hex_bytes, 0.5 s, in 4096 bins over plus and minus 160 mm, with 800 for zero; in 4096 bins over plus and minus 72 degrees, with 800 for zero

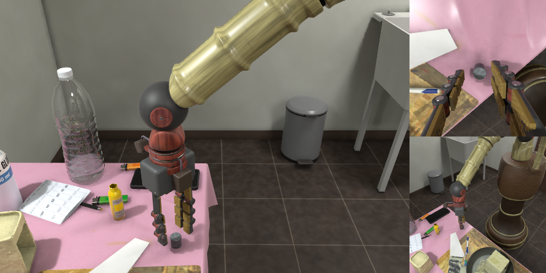R -71 546 537, 0 100 0, 71 0 71, 44. Camera 595, -1 52 85, 100 1 0

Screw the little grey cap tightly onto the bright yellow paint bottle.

7F78218E9800800800AA2
